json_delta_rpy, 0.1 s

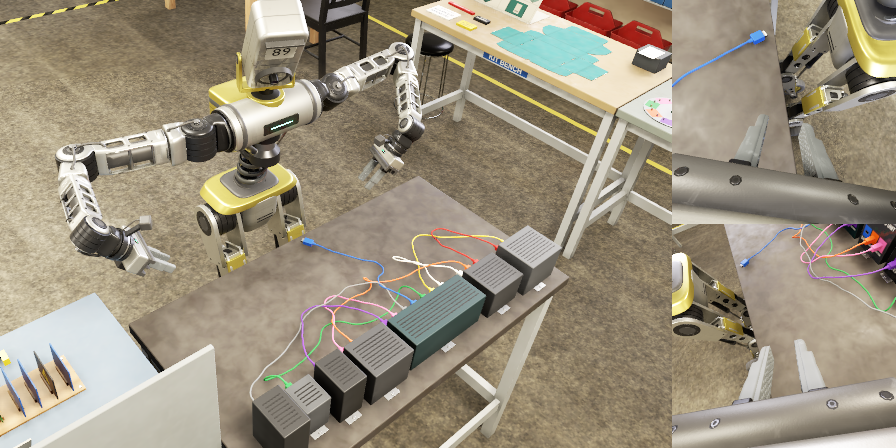R 280 -459 228, 12 70 -70, 99 -17 0, 26. L 227 238 125, -19 -58 -79, -95 32 -1, 37. Base. Camera 1287 -929 1289, -54 54 -65, 66 75 8

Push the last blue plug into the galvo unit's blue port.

{"base": {"forward": 0.0, "left": 0.0, "turn_left": -1.0}}
